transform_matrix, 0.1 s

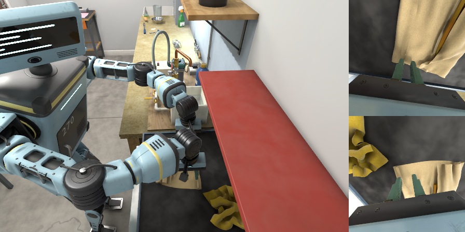R 622 -169 45, 13 2 -99, -99 -6 -13, 28. L 606 34 27, 10 1 -100, -99 -3 -10, 18. Base. Camera 590 -599 746, -6 74 -67, 100 9 0
right matrix: 0.061 -0.990 0.126 0.622 -0.998 -0.059 0.019 -0.169 -0.011 -0.127 -0.992 0.045; gripper: 0.028
left matrix: 0.035 -0.995 0.096 0.606 -0.999 -0.034 0.012 0.034 -0.009 -0.096 -0.995 0.027; gripper: 0.018
base: 0.000 0.000 0.000

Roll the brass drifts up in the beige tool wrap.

right matrix: 0.080 -0.981 0.175 0.635 -0.997 -0.077 0.025 -0.169 -0.011 -0.177 -0.984 0.046
left matrix: 0.048 -0.991 0.122 0.614 -0.999 -0.047 0.014 0.034 -0.008 -0.123 -0.992 0.027
